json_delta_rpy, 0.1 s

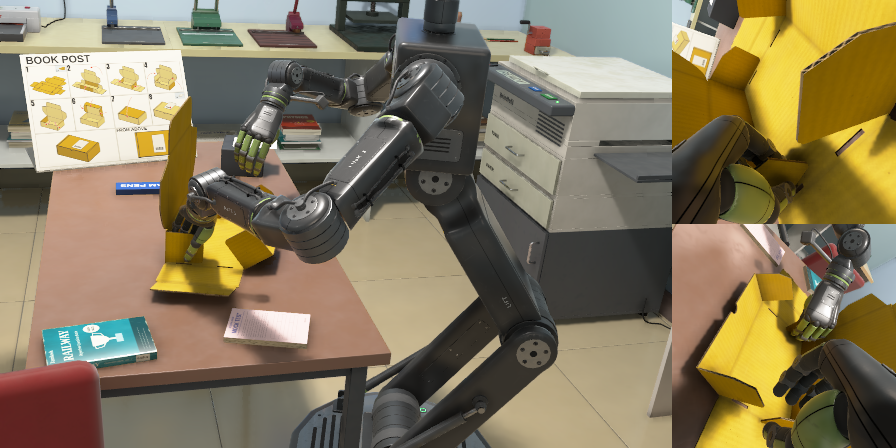R 380 -132 128, 24 1 -97, 10 99 4, 25, tips 15 27 124, 21 67 125, 4 67 125, -13 67 122, -28 69 109. L 472 131 19, 35 4 -93, -5 100 3, 0, tips 13 -44 122, 18 -57 125, 4 -55 124, -12 -53 121, -27 -53 109. Base. Camera 138 1577 762, 3 -91 -40, -100 -6 8

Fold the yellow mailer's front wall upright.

{"right": {"position": {"x": -3.4, "y": 8.2, "z": -7.1}, "rotation": {"roll": -0.9, "pitch": -1.5, "yaw": 3.5}}}
